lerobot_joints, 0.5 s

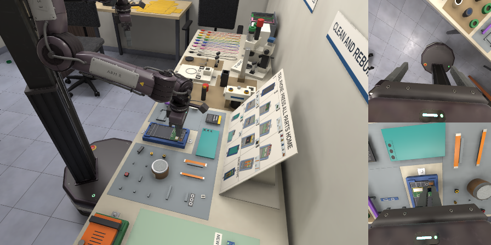R joints -6 13 17 76 -43 -69 56, 374 -370 61, 0 0 -100, -53 -85 0, 9. L joints -32 12 -18 130 1 -97 21, 269 149 236, 0 0 -100, 0 -100 0, 110. Torso joints 945. Base. Camera 200 -932 652, 24 70 -68, 95 -30 2
{"right_j1.pos": -5.9, "right_j2.pos": 13.1, "right_j3.pos": 17.4, "right_j4.pos": 75.7, "right_j5.pos": -42.7, "right_j6.pos": -68.8, "right_j7.pos": 56.1, "right_grip.pos": 9, "left_j1.pos": -31.6, "left_j2.pos": 11.7, "left_j3.pos": -18.1, "left_j4.pos": 130.3, "left_j5.pos": 0.9, "left_j6.pos": -96.8, "left_j7.pos": 20.6, "left_grip.pos": 100, "t1.pos": 945.4, "forward.pos": 0.0, "left.pos": 0.0, "turn_left.pos": 0.0}

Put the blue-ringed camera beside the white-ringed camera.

{"right_j1.pos": -2.9, "right_j2.pos": 14.0, "right_j3.pos": 12.2, "right_j4.pos": 70.5, "right_j5.pos": -37.7, "right_j6.pos": -66.0, "right_j7.pos": 55.2, "right_grip.pos": 8, "left_j1.pos": -31.7, "left_j2.pos": 11.7, "left_j3.pos": -18.1, "left_j4.pos": 130.4, "left_j5.pos": 0.9, "left_j6.pos": -96.8, "left_j7.pos": 20.6, "left_grip.pos": 100, "t1.pos": 945.4, "forward.pos": 0.1, "left.pos": 0.0, "turn_left.pos": 0.0}
